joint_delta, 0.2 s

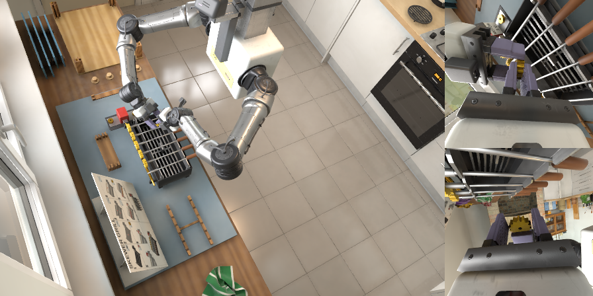R joints 71 25 -91 97 -59 51 -67, 422 60 1059, -41 71 -57, -87 -50 0, 45. L joints 99 42 -120 133 51 -40 -43, 409 81 1082, 29 -50 -82, -41 71 -58, 12. Torso joints 465. Base. Camera 757 857 2454, -34 -35 -87, -87 46 16

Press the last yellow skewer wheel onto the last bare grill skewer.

R500500500500500500500507 L501500500500501500500488 B500500500
